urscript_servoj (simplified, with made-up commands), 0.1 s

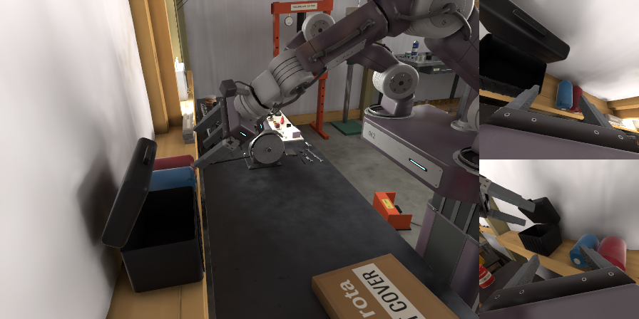R joints 14 51 103 116 59 -155, 628 -120 133, 74 61 -29, 64 -77 0, 95. L joints -8 38 81 56 19 -31, 680 32 212, 69 -36 -62, -6 -89 46, 94. Torso joints 870. Camera 671 666 483, -11 -89 -45, -99 15 -6
right: servoj([0.2409, 0.8825, 1.7965, 2.0290, 1.0283, -2.7078])
right: rq_move(35)
left: servoj([-0.1369, 0.6706, 1.4096, 0.9712, 0.3280, -0.5465])
left: rq_move(38)
set_torso([0.870])

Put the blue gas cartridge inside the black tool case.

right: servoj([0.3901, 0.8141, 1.8317, 1.8496, 1.0420, -2.6285])
right: rq_move(42)
left: servoj([-0.1404, 0.7836, 1.3527, 1.2295, 0.4458, -0.6791])
left: rq_move(31)
